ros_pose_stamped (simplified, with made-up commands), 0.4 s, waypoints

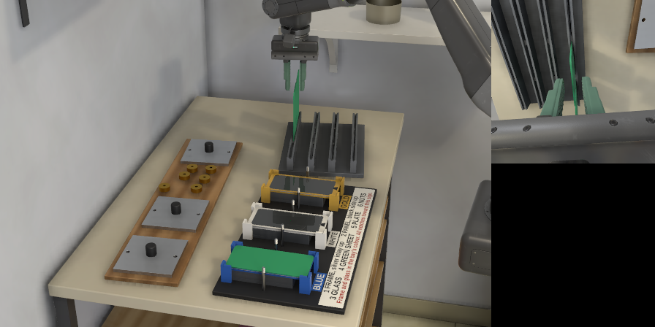R 645 -236 178, 0 0 -100, 97 26 0, 24. Base. Camera 17 1526 948, 35 -81 -47, -92 -39 -2
pose: {position: {x: 0.6453, y: -0.2364, z: 0.1777}, orientation: {x: 0.608, y: 0.794, z: -0.001, w: 0.001}}
gripper: {position: 0.0238}
base: {forward: 0.0000, left: 0.0000, turn_left: 0.000}

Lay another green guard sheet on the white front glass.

pose: {position: {x: 0.6458, y: -0.2364, z: 0.1659}, orientation: {x: 0.608, y: 0.794, z: -0.001, w: 0.001}}
gripper: {position: 0.0000}
base: {forward: -0.0001, left: 0.0003, turn_left: 0.000}
